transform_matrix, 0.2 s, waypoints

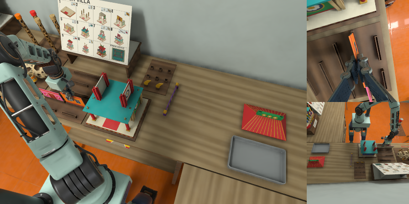R 394 353 882, 0 1 -100, -100 1 0, 2. Base. Camera -15 -245 1745, 50 19 -85, 31 -95 -3
matrix: -0.006 -1.000 -0.003 0.394 -1.000 0.006 0.007 0.353 -0.007 0.003 -1.000 0.882; gripper: 0.002
base: 0.000 0.000 0.000

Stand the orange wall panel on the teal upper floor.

matrix: 0.055 -0.998 -0.004 0.396 -0.998 -0.055 0.007 0.345 -0.007 0.003 -1.000 0.935; gripper: 0.000
